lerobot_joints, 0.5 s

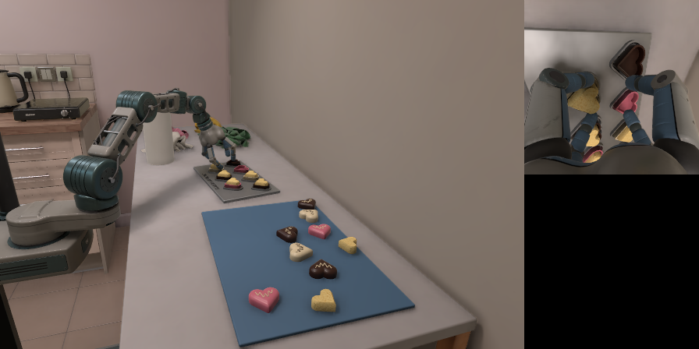R joints 6 -58 44 60 30 53 61, 668 355 62, 43 6 -90, 73 -61 31, 71, tips 0 -49 157, 42 0 157, 0 42 156, -48 0 157. Torso joints 579. Base. Camera 394 -1010 517, 29 89 -35, 95 -30 1
{"j1.pos": 6.4, "j2.pos": -58.2, "j3.pos": 44.2, "j4.pos": 59.9, "j5.pos": 30.1, "j6.pos": 52.8, "j7.pos": 60.5, "grip.pos": 44, "thumb_x.pos": 0.0, "thumb_y.pos": -48.6, "thumb_z.pos": 157.3, "index_x.pos": 41.6, "index_y.pos": 0.0, "index_z.pos": 156.8, "middle_x.pos": 0.0, "middle_y.pos": 41.6, "middle_z.pos": 156.2, "ring_x.pos": -47.6, "ring_y.pos": 0.0, "ring_z.pos": 157.4, "t1.pos": 578.5, "forward.pos": 0.0, "left.pos": 0.0, "turn_left.pos": 0.0}

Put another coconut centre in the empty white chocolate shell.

{"j1.pos": 6.2, "j2.pos": -57.9, "j3.pos": 44.2, "j4.pos": 59.7, "j5.pos": 30.2, "j6.pos": 53.0, "j7.pos": 60.3, "grip.pos": 56, "thumb_x.pos": 0.0, "thumb_y.pos": -55.7, "thumb_z.pos": 157.4, "index_x.pos": 53.5, "index_y.pos": 0.0, "index_z.pos": 156.9, "middle_x.pos": 0.0, "middle_y.pos": 53.1, "middle_z.pos": 157.3, "ring_x.pos": -54.5, "ring_y.pos": 0.0, "ring_z.pos": 157.6, "t1.pos": 578.5, "forward.pos": 0.0, "left.pos": 0.0, "turn_left.pos": 0.0}
